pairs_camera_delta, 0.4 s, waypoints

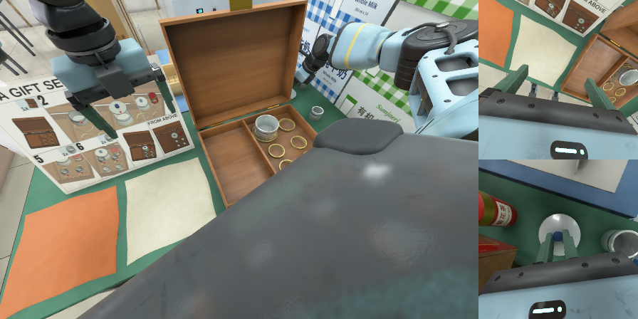R 230 -329 737, -35 27 90, 58 -69 43, 19. L -197 -84 323, 0 53 85, 80 -51 31, 110. Base. Head -36 58. Camera 490, 0 -53 -85

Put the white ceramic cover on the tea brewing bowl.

R: position x=+7 y=-8 z=-32 rotation rx=+0.0 ry=+0.3 rz=+0.0 grip=-6
